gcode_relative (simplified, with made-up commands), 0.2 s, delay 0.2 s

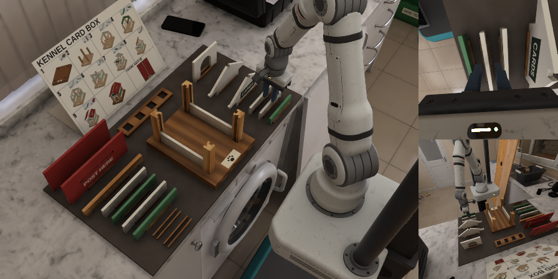R 397 -243 77, 0 1 -100, 99 -12 0, 24. Base. Camera 25 716 1213, 32 -49 -81, -84 -54 0

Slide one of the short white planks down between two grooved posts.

G91 G1 X-0.2 Y-0.4 Z-0.9
